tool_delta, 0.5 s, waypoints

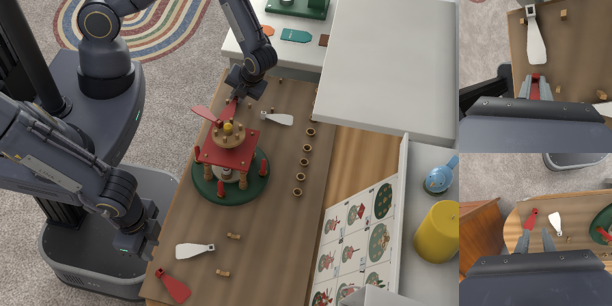R -196 949 440, 13 99 -3, 26 0 97, 26. L -6 1074 992, -29 92 26, 86 37 -34, 16. Base. Camera 1106, -2 81 59, 100 3 0

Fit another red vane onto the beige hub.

R500500500 L500495484499500500493 B500500500
